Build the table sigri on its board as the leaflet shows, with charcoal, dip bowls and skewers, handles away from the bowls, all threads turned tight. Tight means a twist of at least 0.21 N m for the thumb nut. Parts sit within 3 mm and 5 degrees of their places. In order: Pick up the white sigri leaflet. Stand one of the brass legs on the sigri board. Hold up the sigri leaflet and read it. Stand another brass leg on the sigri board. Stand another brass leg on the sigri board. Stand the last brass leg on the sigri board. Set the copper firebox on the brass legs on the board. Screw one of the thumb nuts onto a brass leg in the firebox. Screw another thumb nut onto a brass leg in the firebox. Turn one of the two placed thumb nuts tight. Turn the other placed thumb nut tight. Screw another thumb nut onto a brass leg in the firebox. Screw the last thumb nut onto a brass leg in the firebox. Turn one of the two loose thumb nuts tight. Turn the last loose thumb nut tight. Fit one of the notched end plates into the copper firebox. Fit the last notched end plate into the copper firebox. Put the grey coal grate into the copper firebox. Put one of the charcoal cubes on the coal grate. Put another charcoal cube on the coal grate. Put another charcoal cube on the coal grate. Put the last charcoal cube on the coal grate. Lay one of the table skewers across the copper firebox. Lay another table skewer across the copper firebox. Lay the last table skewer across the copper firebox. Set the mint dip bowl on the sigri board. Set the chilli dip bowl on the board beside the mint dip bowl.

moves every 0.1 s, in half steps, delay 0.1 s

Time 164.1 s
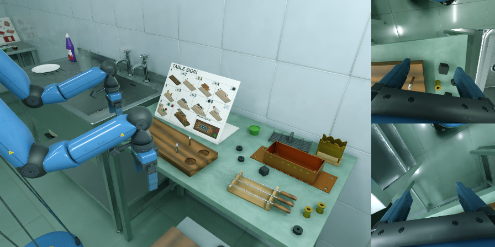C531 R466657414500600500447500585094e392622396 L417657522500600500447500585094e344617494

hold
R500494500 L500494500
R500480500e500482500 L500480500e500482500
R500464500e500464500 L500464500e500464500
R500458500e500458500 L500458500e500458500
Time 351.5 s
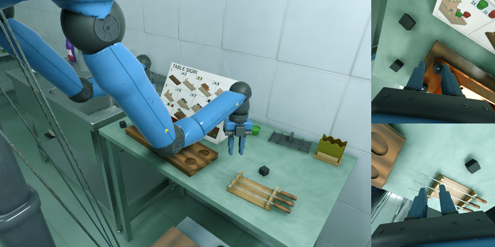C531 R548653444500599483600500505028e487608403 L451656538500600499592500460036e400603477

R580498427490486498500
R579498429490486498497
R581500429492486498500
R581500429492486498500
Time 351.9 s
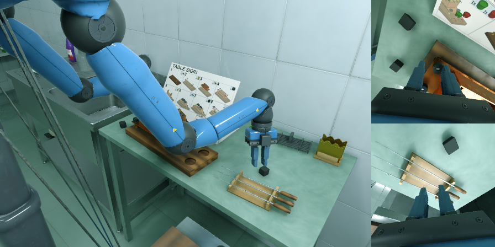C531 R566654427503597476599500516025e496605401 L451656538500600499592500460036e400603477

R573498436493486496500
R560498447493488496500
R534498469
R511498490
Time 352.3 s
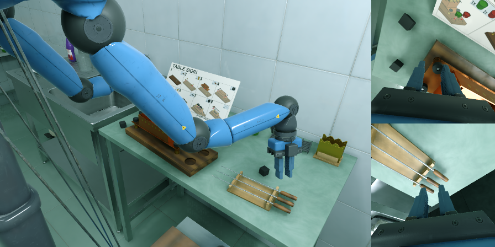C531 R582654413507596472597500526025e504601398 L451656538500600499592500460036e400603477

hold
hold
hold
hold
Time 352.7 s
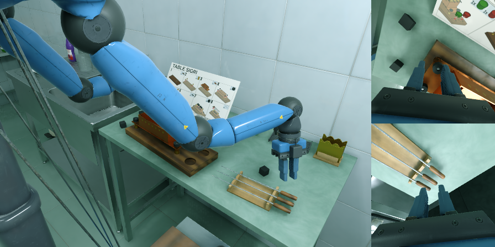C531 R583653412508595471597500526025e505600398 L451656538500600499592500460036e400603477

B502500502
B506499505
B511498507
B515497510
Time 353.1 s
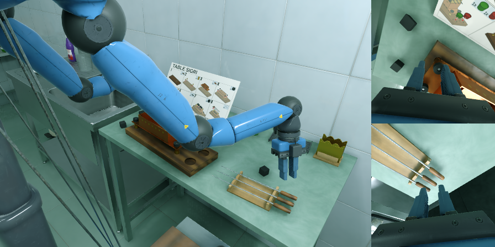C531 R584653414508595471596500527025e506600399 L450655539500600499592500461036e400603478

B519496514
B522496516
B525496518
B527495520
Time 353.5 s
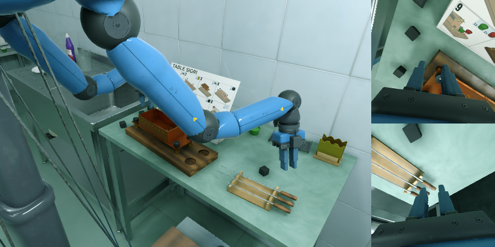C531 R589654427509595472595500531025e511600409 L450656547500600499594500465036e403603484

B529495522
B531495523
B533495523
B533494523
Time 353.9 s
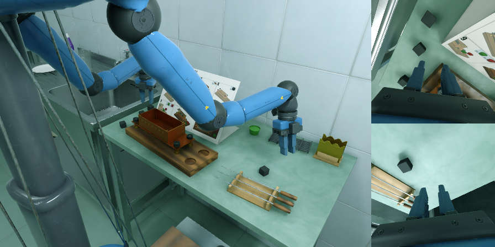C531 R595653449511595472593500537025e519600426 L449656559500600499596500471036e405603493

B532494523
B530495522
B529495521
L497498497 B527495520
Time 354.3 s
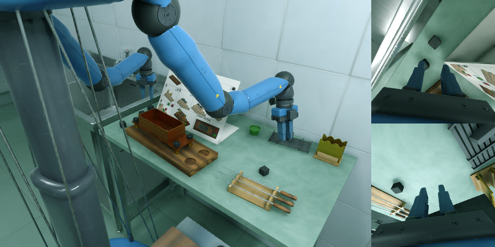C531 R601654474513595473590500543025e526600445 L447656573500600499598500478036e408603504

B524496518
B521497515
B518497513
B514497510
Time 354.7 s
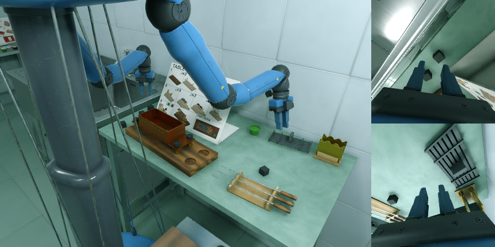C531 R604654493514595474588500548025e531600460 L445656583500600499599500483036e410603512

B509498507
B505499504
hold
hold
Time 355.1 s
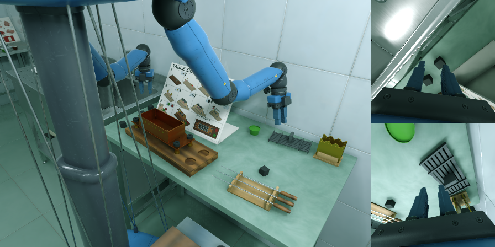C531 R605654501515595474586500550025e533600466 L444656587500600499599500486036e410603515

hold
hold
hold
R525492490496496499500
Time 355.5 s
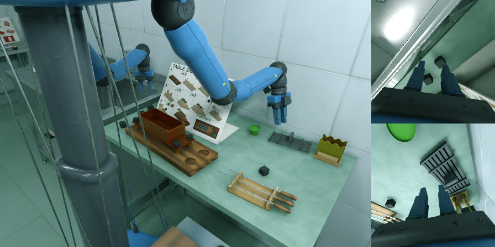C531 R605653500515595474586500550025e533600466 L443656587500600499599500486036e410603515

R551482475495490497500
R568474465495486495500
R576472459493484494500
R580470458491484494500
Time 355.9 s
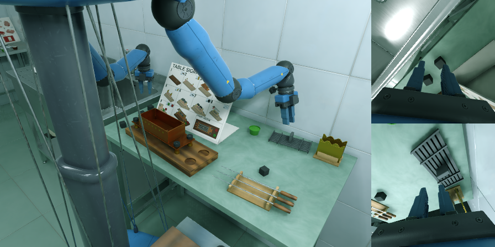C531 R614650496519594472583500556025e537598466 L443656587500600499599500486036e410603515

R582470460491484494500
R581470462492482492500
R582470460492482492500
R580472460494484492500
